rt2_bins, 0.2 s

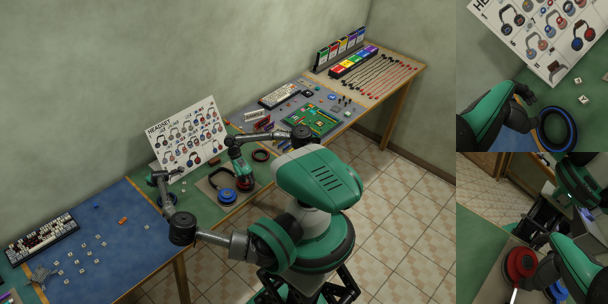R 469 -105 50, -1 0 -100, -100 9 1, 71, tips 15 3 124, 24 89 125, 6 90 125, -10 40 66, -22 39 59. L 699 230 61, 0 0 -100, -96 26 0, 30, tips 15 -25 124, 23 -69 125, 7 -69 126, -10 -40 66, -21 -39 60. Base. Camera -373 787 1426, 53 -49 -70, -68 -73 0

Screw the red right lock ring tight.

0 128 129 128 128 129 202 65 128 128 128 128 128 128 128 128 128 128 128 128 128 128 128 128 128 128 128 128 128 177 128 128 128 128 128 128 128 128 128 128 128 128 128 128 128 128 128 128
